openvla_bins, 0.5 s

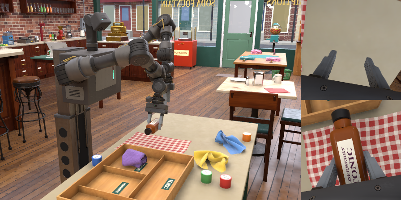R 20 139 1549, -14 99 -9, -92 -10 37, 50. L 100 7 1839, 0 96 27, 33 -25 91, 59. Base. Camera 657, 0 -96 -26

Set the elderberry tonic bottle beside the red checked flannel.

131 134 138 128 128 128 79 128 128 128 128 128 128 136 128 128 128
